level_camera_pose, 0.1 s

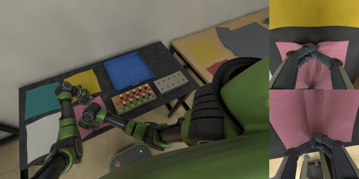R -276 844 204, 3 100 1, 93 -3 35, 0, tips 0 -3 141, 12 7 144, -12 6 144. L -345 842 381, -3 100 -1, 93 3 36, 0, tips 0 0 139, 12 -2 143, -12 -3 143. Base. Camera 865, 0 86 50, 100 0 0
R431711301503600501593497535000t500500500i500500500m500500500 L414711345497600499593503536000t500500500i500500500m500500500 B500500500

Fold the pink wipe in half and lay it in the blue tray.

R431707301t500519488i500483491m500484491 L414707345t500485490i500514492m500515493
